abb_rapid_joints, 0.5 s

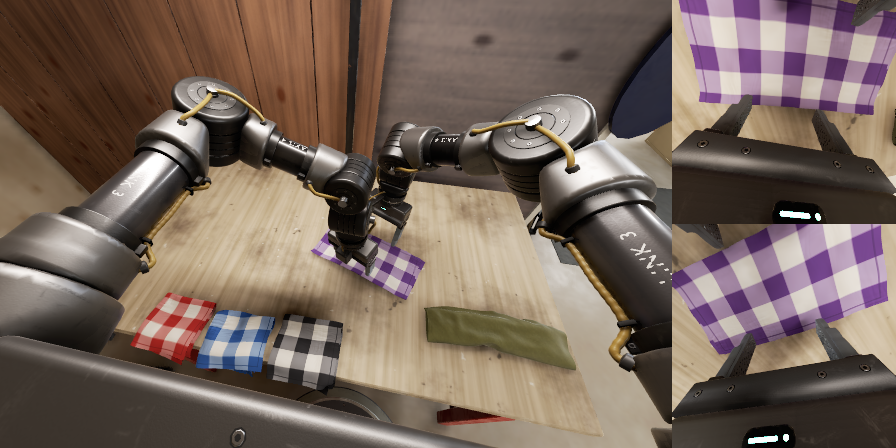R joints 96 -7 -131 60 -53 33 12, 582 -27 875, -14 7 -99, 47 88 -1, 84. L joints 92 5 -112 103 -65 -10 158, 477 33 875, 13 -7 -99, -47 -88 0, 84. Torso joints 758. Base. Camera 126 14 1449, 63 12 -77, 18 -98 0
T_ROB_R: MoveAbsJ [95.6,-7.1,-130.8,60.0,-53.3,33.1,11.6], vmax, fine, tool0;
T_ROB_R: g_MoveTo 84.3;
T_ROB_L: MoveAbsJ [92.4,5.3,-112.4,102.5,-64.9,-10.3,157.8], vmax, fine, tool0;
T_ROB_L: g_MoveTo 84.4;
Set_torso [758.3];
Set_base [0.0,0.0,0.0];

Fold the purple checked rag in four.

T_ROB_R: MoveAbsJ [91.1,-10.8,-131.2,51.1,-56.1,34.7,-0.6], vmax, fine, tool0;
T_ROB_L: MoveAbsJ [89.2,2.5,-112.9,97.0,-65.0,-12.2,164.2], vmax, fine, tool0;
Set_base [0.1,0.0,0.0];
